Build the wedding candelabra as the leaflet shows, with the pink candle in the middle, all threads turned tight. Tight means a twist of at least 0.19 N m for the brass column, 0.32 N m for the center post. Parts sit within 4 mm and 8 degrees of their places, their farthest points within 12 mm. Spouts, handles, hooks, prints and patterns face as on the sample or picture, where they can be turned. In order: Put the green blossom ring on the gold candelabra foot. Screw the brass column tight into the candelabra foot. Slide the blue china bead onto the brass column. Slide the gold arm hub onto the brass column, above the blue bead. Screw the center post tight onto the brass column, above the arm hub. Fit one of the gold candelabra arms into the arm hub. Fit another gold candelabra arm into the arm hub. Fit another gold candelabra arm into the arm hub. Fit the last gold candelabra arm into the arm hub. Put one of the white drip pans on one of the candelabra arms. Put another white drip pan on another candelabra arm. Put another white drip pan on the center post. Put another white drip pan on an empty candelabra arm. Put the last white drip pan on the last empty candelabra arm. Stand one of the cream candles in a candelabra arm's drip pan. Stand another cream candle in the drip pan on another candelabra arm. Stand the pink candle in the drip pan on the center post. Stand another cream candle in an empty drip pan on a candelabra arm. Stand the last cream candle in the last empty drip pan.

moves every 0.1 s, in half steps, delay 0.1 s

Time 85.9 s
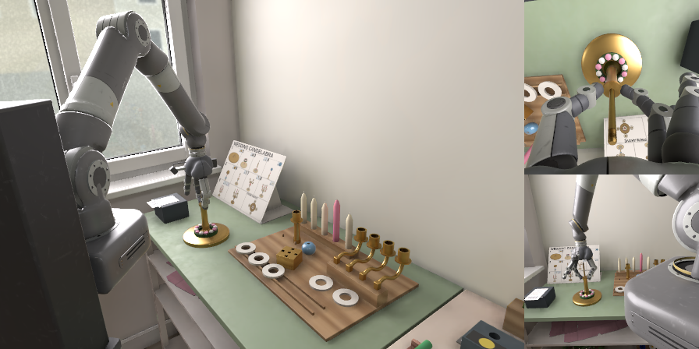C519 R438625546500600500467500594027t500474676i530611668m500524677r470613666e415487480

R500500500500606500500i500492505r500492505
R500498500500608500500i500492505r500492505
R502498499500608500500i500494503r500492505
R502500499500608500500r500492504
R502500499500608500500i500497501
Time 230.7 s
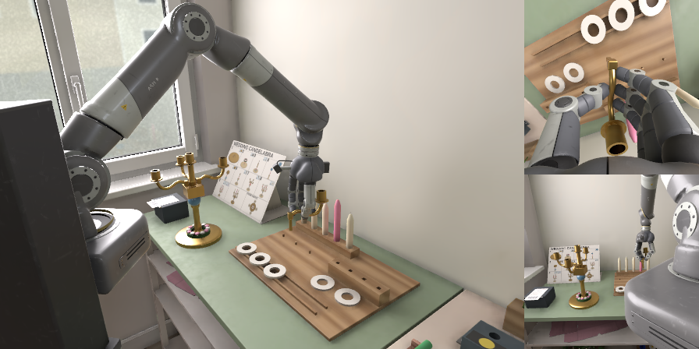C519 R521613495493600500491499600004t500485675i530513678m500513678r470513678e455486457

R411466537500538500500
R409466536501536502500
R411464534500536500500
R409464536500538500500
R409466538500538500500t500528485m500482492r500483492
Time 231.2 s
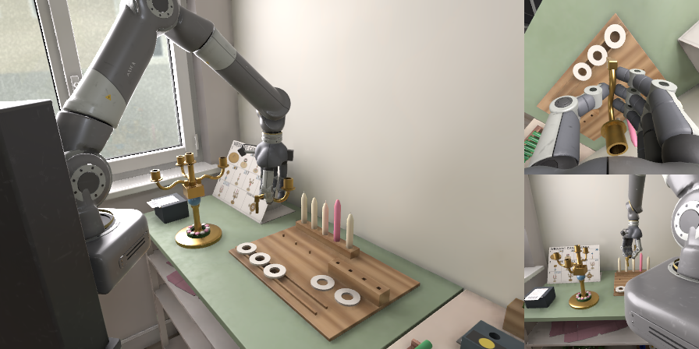C519 R497604505494600504527498596004t500485675i530513678m500513678r470513678e437475457

R411466537500536500500
R412466536500536500500
R409464536500538500500
R408464537500538500500
R409466536500536500500
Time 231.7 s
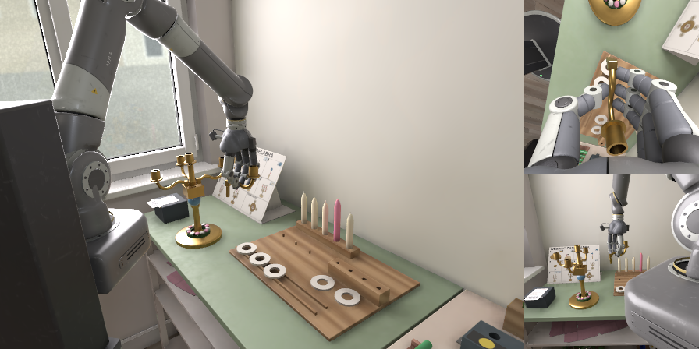C519 R472594515496600506559497580004t500485675i530513678m500513678r470513678e419467453

R411468537500536500500
R411470537498538501500
R414478535498536501500e454496495
R430496532500530500500e461500507
R447512527500522500500e475506514
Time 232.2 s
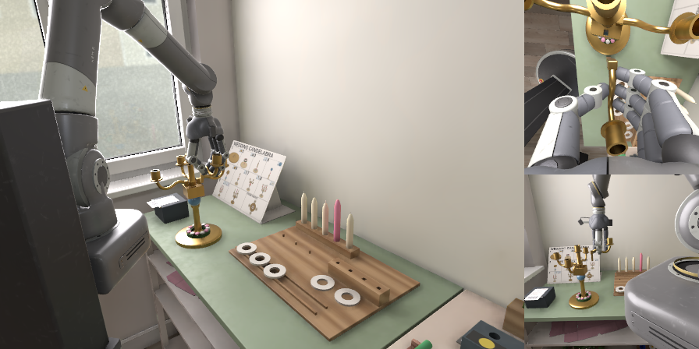C519 R447586525499600507583498555004t500485675i530513678m500513678r470513678e406464449

R469520522
R484520519500502500500
R493512514
hold
hold
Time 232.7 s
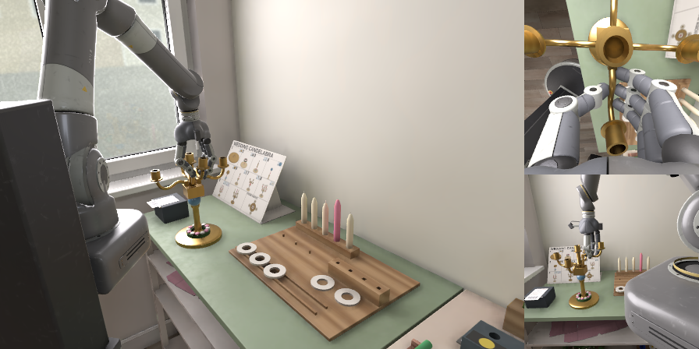C519 R438591531500600506589497546004t500485675i530513678m500513678r470513678e402466454

hold
hold
hold
R500496497502500496500
R500492494503502492500
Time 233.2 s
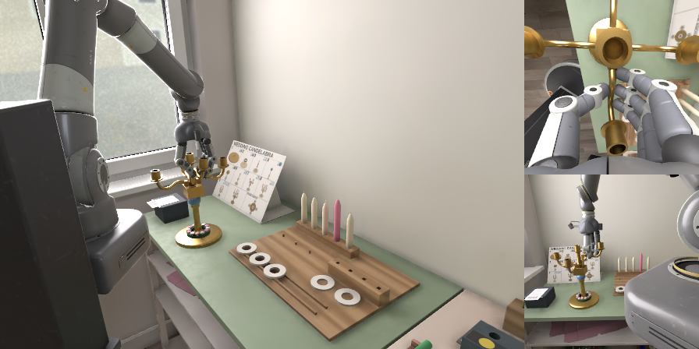C519 R439591531500600507589497546004t500485675i530513678m500513678r470513678e402466454

R499492493505502488500
R499496496507500484500
R497502503505500488500
R494508508502500493500
R497506508
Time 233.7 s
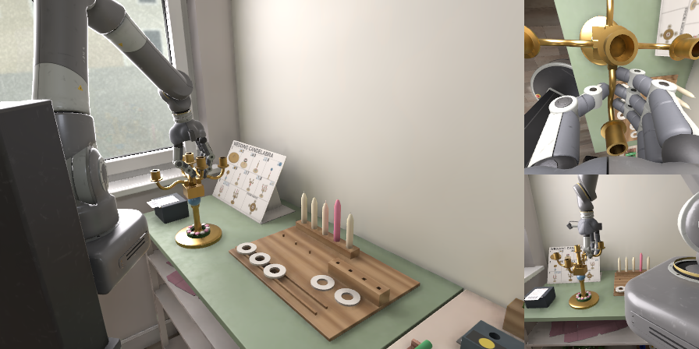C519 R438590531511599512588485545004t500485675i530513678m500513678r470513678e398464449

hold
hold
hold
hold
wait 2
R502506499
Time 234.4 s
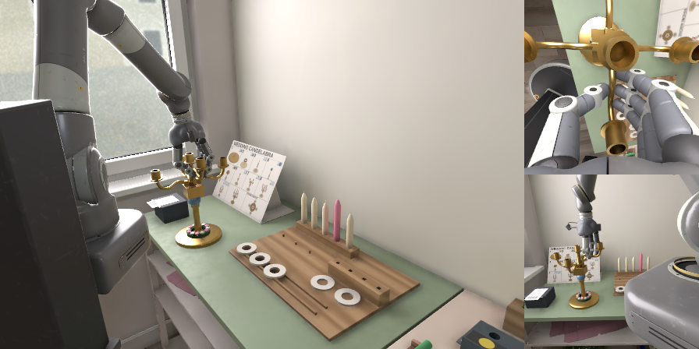C519 R438591531511599512588485545004t500485675i530513678m500513678r470513678e398464450

R502514499
R499514498
R499510498t500527486m500481491r500482492
R499510498
R500508500
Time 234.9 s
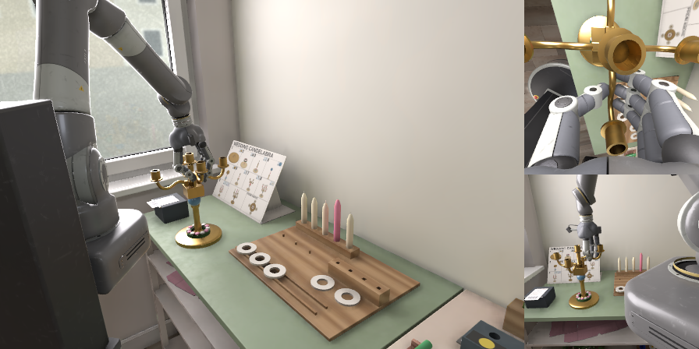C519 R438594531511599512588485545004t500485675i530513678m500513678r470513678e397465452

R500504500
hold
R502500499
hold
hold
R500498500
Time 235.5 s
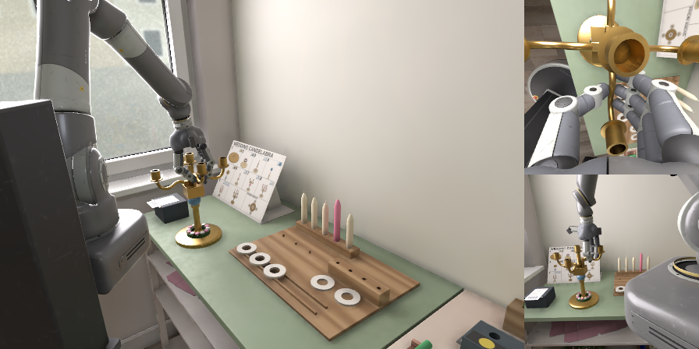C519 R438595531511599512588485545004t500485675i530513678m500513678r470513678e398466453

hold
hold
R500510500
R500520500
R500526500
R500524500
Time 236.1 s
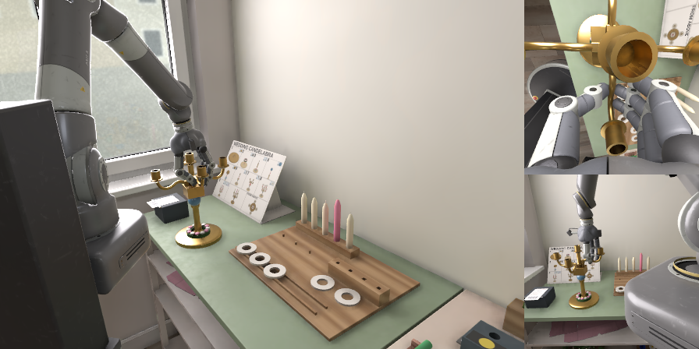C519 R438598531511599511588485545004t500485675i530513678m500513678r470513678e397467454

R500520497
R500516500t500521491i500488495m500485494r500486494
R500508500t500507497i500496498m500495498r500495498
Rt500499500i500501500m500501500r500501500
Rt500498500i500502500m500502500r500502500
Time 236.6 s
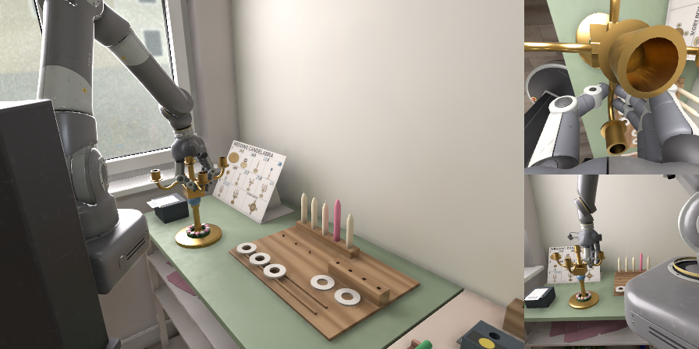C519 R438603531511599512588485545006t500484675i530513678m500514678r470514678e398468457

Rt500497500i500503500m500503500r500503500
Rt500496500i500504500m500504500r500504500
Rt500490500i500509500m500509500r500509500
Rt500492500
hold
hold
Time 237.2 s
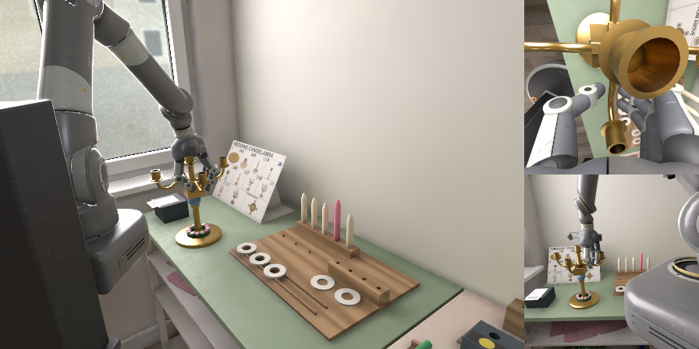C519 R438603531511599512588485545024t500476675i530522678m500522679r470522678e398468457

hold
hold
R500486500
R500470500
R500450500
R500440500
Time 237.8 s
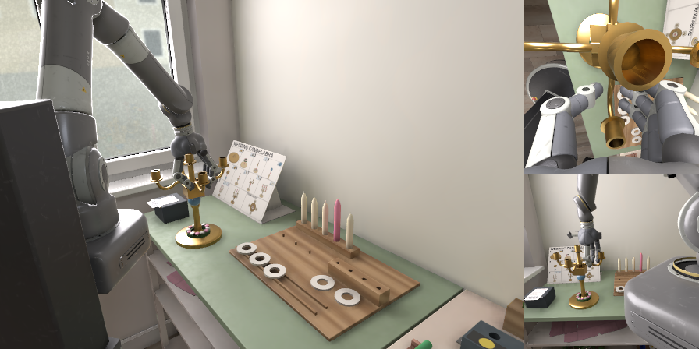C519 R438599531511599512588485545028t500473675i530524678m500525679r470524678e398467455

R500438500
R500444500
R500456500
R500472500
R500488500
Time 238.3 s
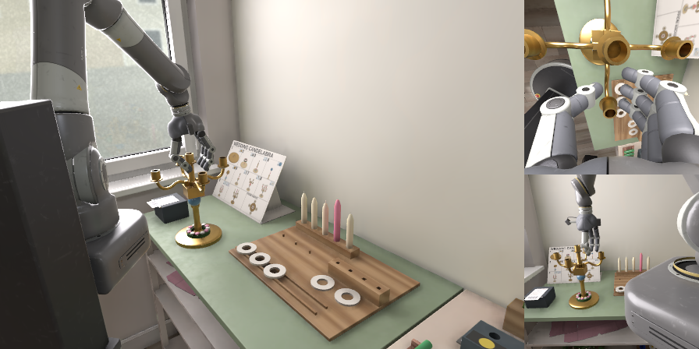C519 R438584531511599512588484545028t500473675i530524678m500525679r470525678e398463446

hold
hold
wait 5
Rt500496502i500506502m500503501r500505501
Rt500481506i500523504m500519504r500525506
Rt500457506i500556502m500542504r500564499
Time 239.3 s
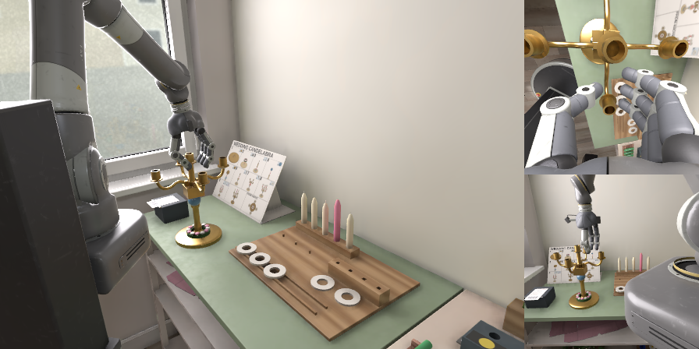C519 R438583531511599512588485545029t500473676i530526679m500525679r470525679e398462446

Rt500444500i500577487m500555499r500577487
Rt500455496i500566480m500546495r500562480
hold
Rt500484495i500518489r500516489
Ri500512491r500513490
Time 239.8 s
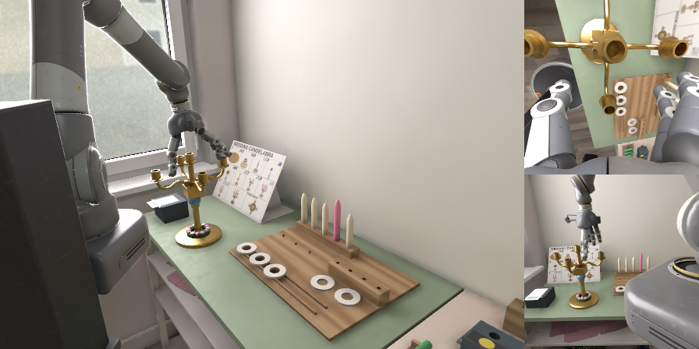C519 R438583531511599512588485545149t500415679i530612666m500587679r470612667e398462446

Rt500496498i500508493
R507496496t500508499m500492499
R525486489498500501500t500512500m500488500
R549478477495502504500t500510499m500489499
R571472466494502505500t500509499m500489499
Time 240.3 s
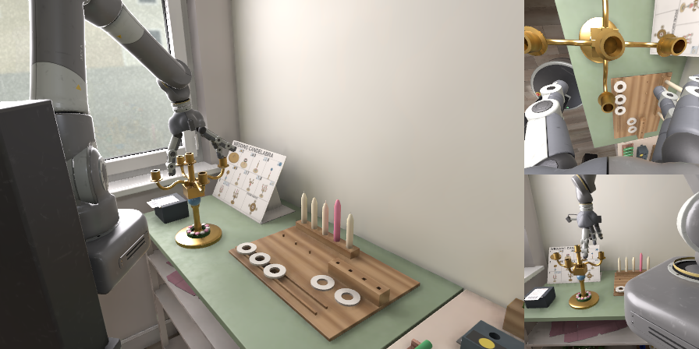C519 R440581530511599511588485545143t500415677i530621661m500582679r470625657e399462445

R585480458494500505500t500507500m500489500
R590496454492500507500t500507500m500488500
R587522457492500507500t500507499m500487500
R578550462494500505500t500507499m500488500
R565572468495502504500t500508499m500488500
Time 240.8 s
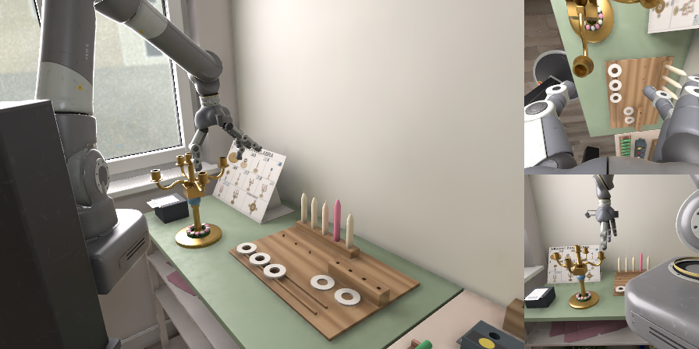C519 R462579519505600505589493546113t500427676i530620661m500563678r470625657e407462446

R552584474495502504500t500508500m500495500
R540592482t500509500m500496500
R528598487497500500500t500510500
R516600491t500510500
R507602496t500505500i500503497m500487499r500499501
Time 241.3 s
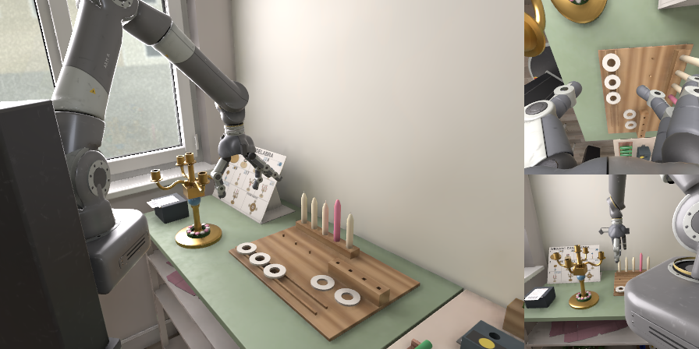C519 R476603512502600501589498545091t500439676i530620661m500553678r470625657e417472461

R504604499t500499500i500504496m500499500r500500499
R502604499t500502500e529550552
R498600501t500503500i500503497r500502498e529552546
R498594501r500505496e531552539
R498576501i500503497e529544531
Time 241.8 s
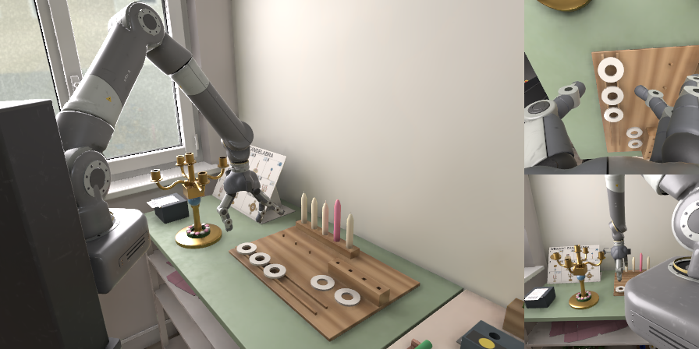C519 R477632512502600500589498545084t500444676i530619662m500551678r470621660e425485476

R498552501i500507494r500502498e521530519
R498528501e512516508
R500510500i500507493e505506503
Ri500503497
Ri500502498
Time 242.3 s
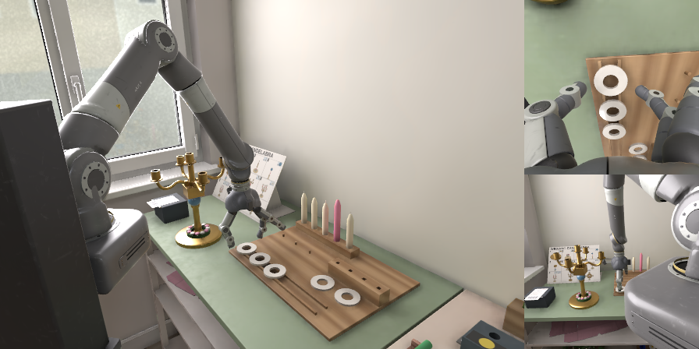C519 R477644512502600501589498545083t500445676i530623658m500551678r470625657e430493481

Ri500503498
R500510500i500504496
R499528498i500502498
R500536497
R502534499
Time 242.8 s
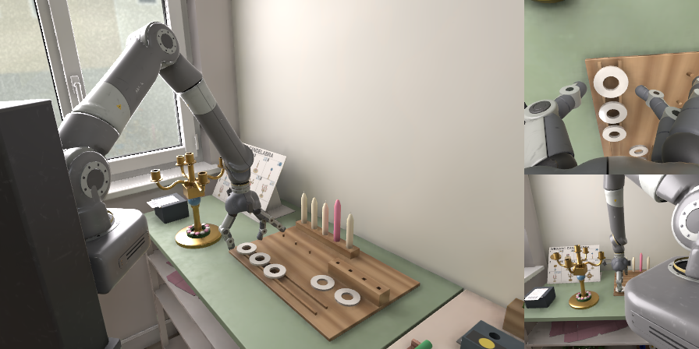C519 R477647512503600501589497545083t500446676i530625657m500551678r470625657e431495482

R500522500
hold
R500502500
Rt500504500m500496500
Rt500505500m500495500
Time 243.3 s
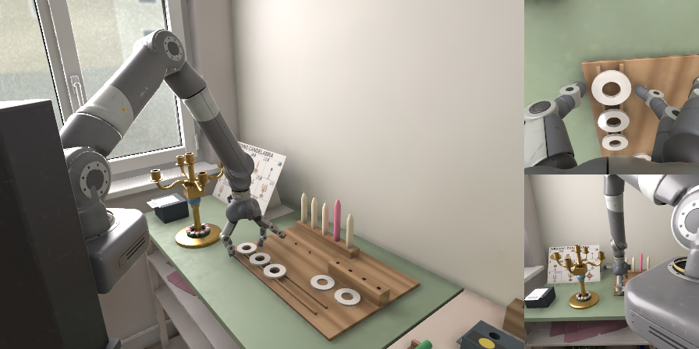C519 R477652512503600501589497545083t500446676i530625657m500551678r470625657e433498484

Rt500505500m500495500
Rt500505500m500495500
Rt500505500m500495500
Rt500505500m500495500
Rt500505500m500495500
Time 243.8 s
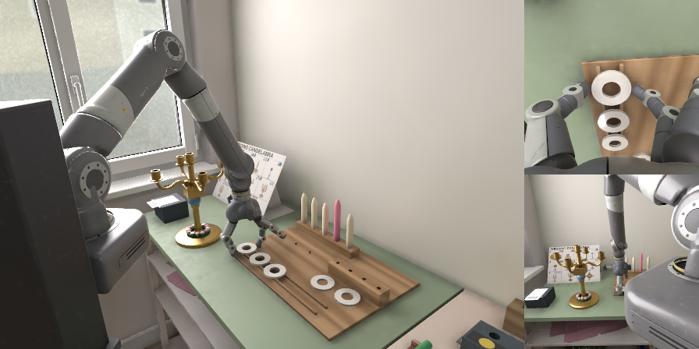C519 R477653512503600501589497545069t500452676i530625657m500544678r470625657e434498484

Rt500505500m500495500
Rt500501500m500499500
Rt500504499i500498502m500494499r500498502
Rt500507499i500493506m500488498r500493506
Rt500510498i500493506m500484497
Ri500492506r500492506
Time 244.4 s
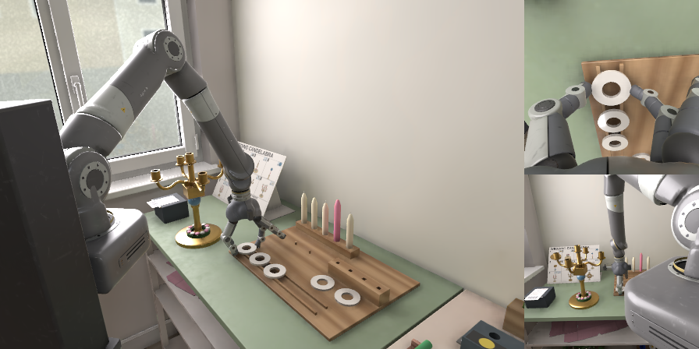C519 R477652512503600501589497545062t500456676i530623659m500541678r470622659e434498484

Rt500511498i500492506m500484497r500492506
Ri500492506r500492506
Ri500492505r500492505
Ri500492505r500492505
R500496500i500492505r500492505
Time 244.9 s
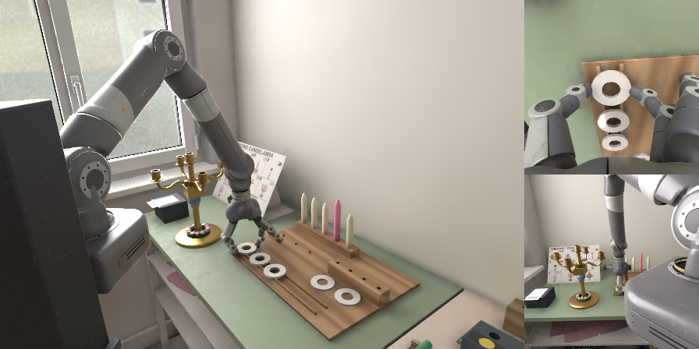C519 R477653512503600501589497545060t500456676i530610668m500540678r470610669e434498484

R500480500i500492505r500492505
R500462500i500493504r500494503
R500434500
R500412500
R500400500i500498501r500497501
